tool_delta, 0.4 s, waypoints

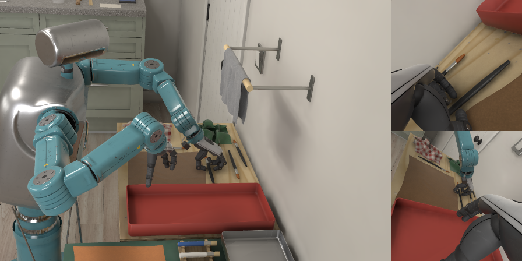R -42 847 1342, 0 100 0, 45 1 89, 96, tips 15 -12 123, 21 106 124, 4 106 125. L 127 1023 1662, 0 100 0, -99 0 -15, 13, tips 17 -27 106, 17 -67 108, 6 -43 74. Base. Camera 1019, 3 46 89, 100 -8 0

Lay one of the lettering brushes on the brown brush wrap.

R500500500t500500500 L500500500500500500493t500495500i500504500m500500500
